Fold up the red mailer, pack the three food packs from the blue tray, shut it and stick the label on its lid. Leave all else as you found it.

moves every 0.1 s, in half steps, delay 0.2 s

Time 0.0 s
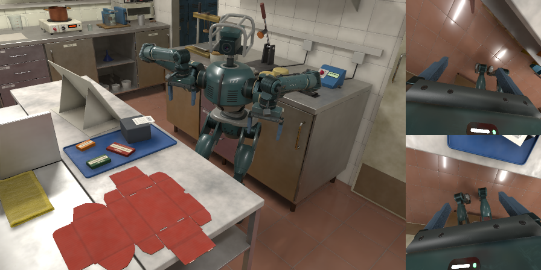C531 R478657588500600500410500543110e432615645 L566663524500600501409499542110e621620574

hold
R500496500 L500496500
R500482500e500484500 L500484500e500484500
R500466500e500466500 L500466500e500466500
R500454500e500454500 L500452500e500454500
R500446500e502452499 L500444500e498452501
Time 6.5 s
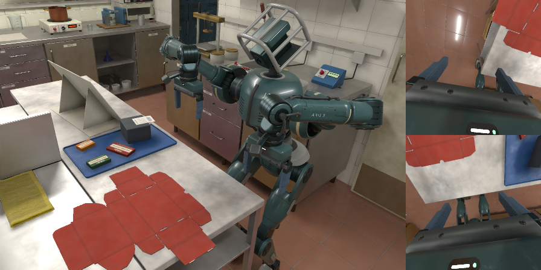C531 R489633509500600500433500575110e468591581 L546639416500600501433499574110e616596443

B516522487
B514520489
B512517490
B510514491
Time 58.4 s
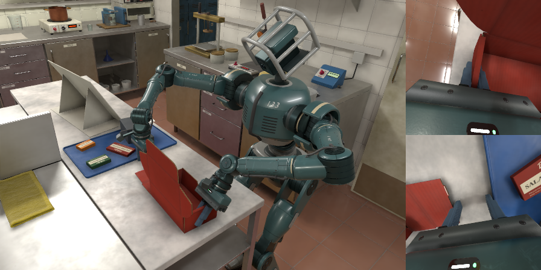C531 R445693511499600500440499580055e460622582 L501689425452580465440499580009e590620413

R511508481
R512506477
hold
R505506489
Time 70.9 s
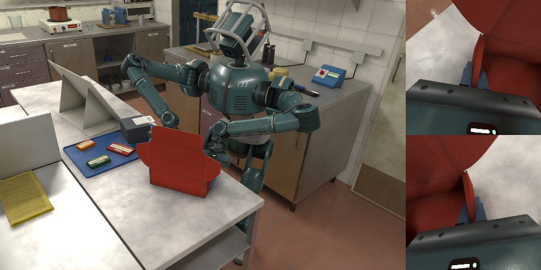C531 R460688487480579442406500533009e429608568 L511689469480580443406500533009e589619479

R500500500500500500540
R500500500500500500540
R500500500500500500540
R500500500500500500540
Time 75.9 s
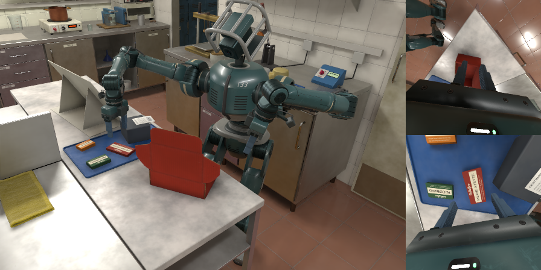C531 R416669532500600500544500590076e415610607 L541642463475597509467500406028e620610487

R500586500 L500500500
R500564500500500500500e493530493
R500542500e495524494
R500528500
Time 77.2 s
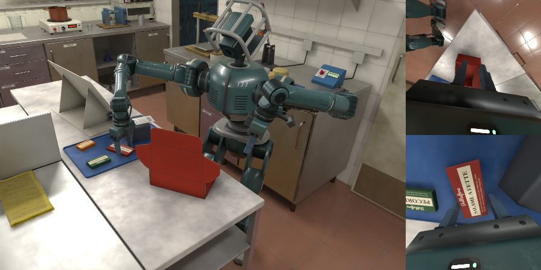C531 R420691532500600500545500589061e413618604 L542642463475597509467500406028e620610487

hold
R500500500500500500497
hold
R500486500
R501462501
R503434500
R503410497
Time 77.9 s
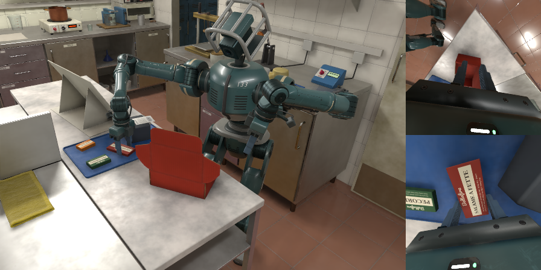C531 R420690532500600500545500589057e413618604 L541642463475597509467500406028e620610487

R515408484500498500500
R533422462500494500500
R552450441501490499500e519460439
R564478428500490500500
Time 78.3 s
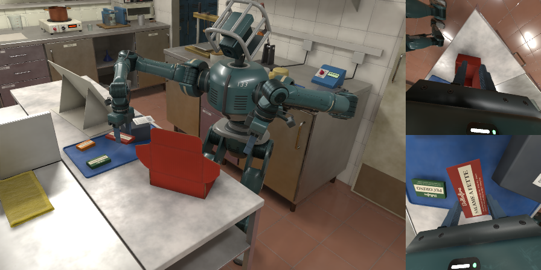C531 R421674531500600499544501590057e414613605 L541642463475597509467500406028e620610487

R571496426500490500500
R576504432500492500500
R583502437500492500500
R587502441
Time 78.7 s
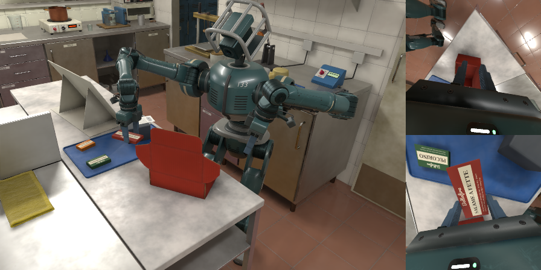C531 R434667517500600500538500593057e419607590 L542642463475597509467500406028e620610487

R588500448e541486432
R592500453e545484434
R594500457e548488437
R597500457500498500500e551494437
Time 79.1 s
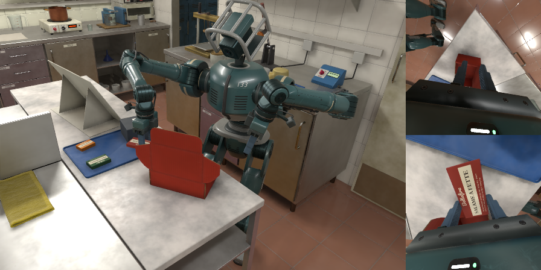C531 R452668504500600500535500594057e427605574 L541642463476597509467500406028e620610487

R597500457e556496437
R597500457e560498442
R594502457e563502445
R589506458e563506447
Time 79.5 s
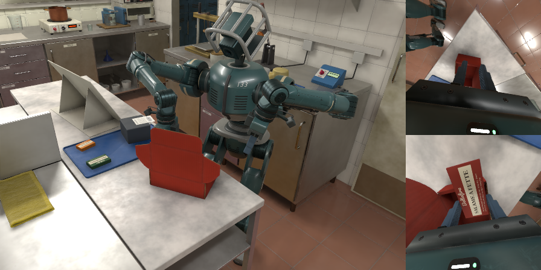C531 R470668496500600501534500594057e438603560 L541642463475597509467500406028e620610487

R568520465e553512457
R534542474
R509562483
R500572492
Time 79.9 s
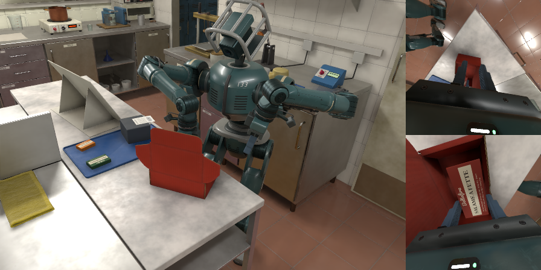C531 R490670486500600501534500594057e451604548 L542642463475597509467500406028e620610487

R499574499
R499566501
R499550499
R500532500
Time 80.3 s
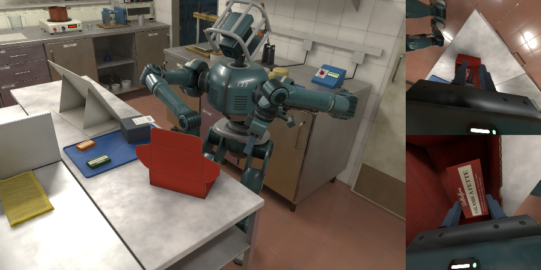C531 R492684484500600501534499594057e452612545 L542642463475597509467500406028e620610487

R500516500
hold
hold
hold
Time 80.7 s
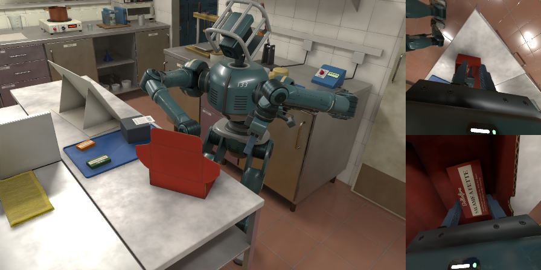C531 R492691484500600500534500594057e452615544 L542642463475597509467500406028e620610487

R500500500
hold
hold
hold
R500500500500500500509
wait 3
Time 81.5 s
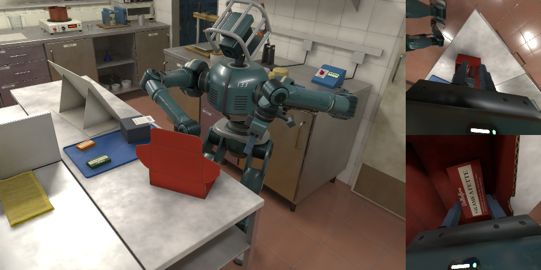C531 R492691484500600500534500594058e452615544 L542642463475597509467500406028e620610487

R500496500
R500482500
R499464501
R499448501
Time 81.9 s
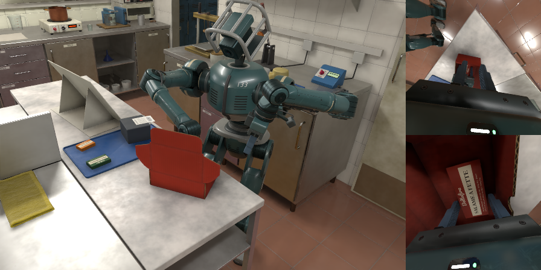C531 R492691484500600500534500594066e452615544 L541642463475597509467500406028e620610487

R500438500
R500434500
R494434508
R478440526
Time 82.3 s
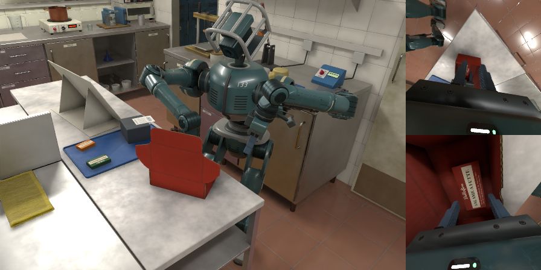C531 R491681484500600500534500594066e452611545 L541642463475597509467500406028e620610487

R456452541
R429476544
R411492542e437490558
R404500540e439496561
